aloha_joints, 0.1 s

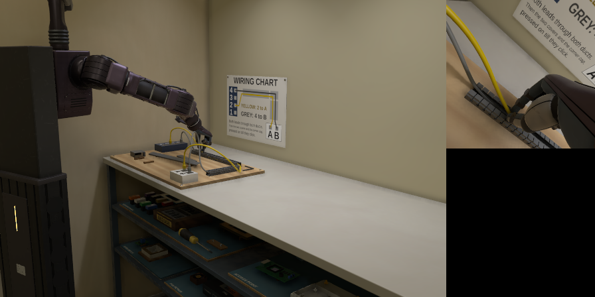R joints 65 31 -81 70 37 -62 73, 636 -176 893, 0 4 -100, 93 -36 -2, 0, tips 18 32 105, 18 46 105, 6 36 62, -9 34 55, -18 34 49. Torso joints 737. Base. Camera -950 -1306 1287, 82 53 -20, 54 -84 0
[1.134, 0.539, -1.418, 1.213, 0.648, -1.078, 1.268, 0.00, 0.018, 0.032, 0.105, 0.018, 0.046, 0.105, 0.006, 0.036, 0.062, -0.009, 0.034, 0.055, -0.018, 0.034, 0.049, 0.737, 0.000, 0.000, 0.000]

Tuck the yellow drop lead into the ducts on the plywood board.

[1.143, 0.455, -1.421, 1.148, 0.619, -1.103, 1.280, 0.00, 0.018, 0.032, 0.105, 0.018, 0.045, 0.105, 0.006, 0.036, 0.062, -0.009, 0.034, 0.055, -0.018, 0.034, 0.049, 0.737, 0.000, 0.000, 0.000]
